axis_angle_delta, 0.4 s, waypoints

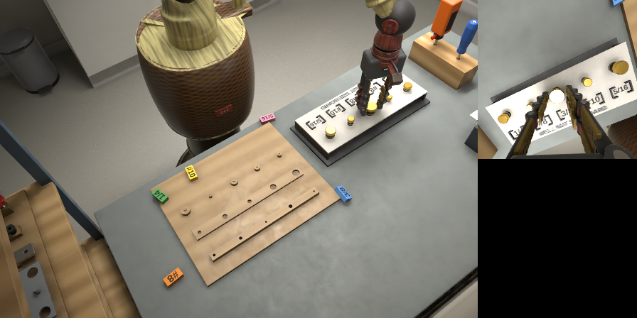R 494 336 77, 0 0 -100, -29 -96 0, 39. Base. Camera 1026 -256 891, -55 19 -81, 45 89 -9

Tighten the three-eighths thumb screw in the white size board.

position: 0.0 0.1 0.0; rotation: 0.01 0.00 1.00 38.5; gripper: 0.0
base: 0.0 0.0 0.0
